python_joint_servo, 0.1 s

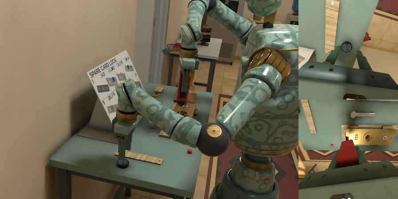R joints 130 -7 -107 97 143 -79 102, 343 101 214, 1 1 -100, 25 -97 -1, 42. L joints 42 52 -27 96 108 -132 -109, 474 395 60, 1 0 -100, -1 100 0, 55. Torso joints 323. Base. Camera 208 1251 613, 21 -90 -37, -96 -26 8
right.servo_j([2.267, -0.128, -1.875, 1.698, 2.502, -1.379, 1.774])
right.gripper.move(0.042)
left.servo_j([0.727, 0.907, -0.476, 1.680, 1.882, -2.295, -1.907])
left.gripper.move(0.055)
torso.move(0.323)
base.move(0.000, 0.000, 0.000)

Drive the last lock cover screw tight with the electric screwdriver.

right.servo_j([2.261, -0.136, -1.884, 1.698, 2.494, -1.375, 1.778])
right.gripper.move(0.032)
left.servo_j([0.729, 0.906, -0.477, 1.678, 1.882, -2.296, -1.908])
